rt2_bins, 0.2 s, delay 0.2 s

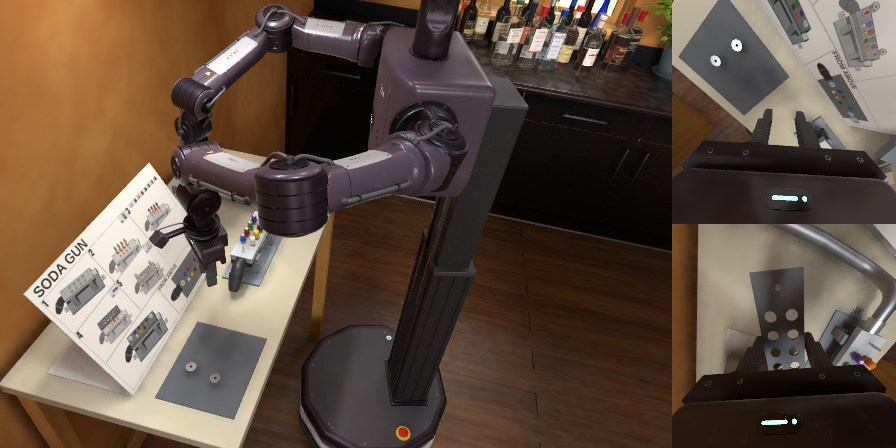R 549 -97 993, 0 0 -100, -99 -15 0, 56. L 486 200 1017, 0 0 -100, 49 -87 0, 33. Base. Camera 314 929 1812, -9 -75 -66, -100 5 9

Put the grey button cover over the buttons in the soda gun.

0 120 133 128 128 129 99 149 128 128 128 128 128 128 179 128 128 128
